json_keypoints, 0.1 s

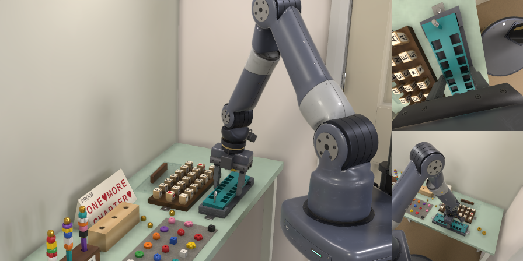R 141 -398 34, 5 -7 -100, -66 74 -9, 59. Base. Camera 940 1095 836, -40 -85 -35, -91 42 2
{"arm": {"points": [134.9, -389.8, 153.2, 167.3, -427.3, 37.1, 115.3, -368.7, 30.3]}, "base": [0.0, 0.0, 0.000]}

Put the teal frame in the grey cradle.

{"arm": {"points": [136.7, -392.4, 152.2, 162.9, -423.0, 34.0, 117.0, -371.4, 30.7]}, "base": [0.1, 0.2, 0.000]}
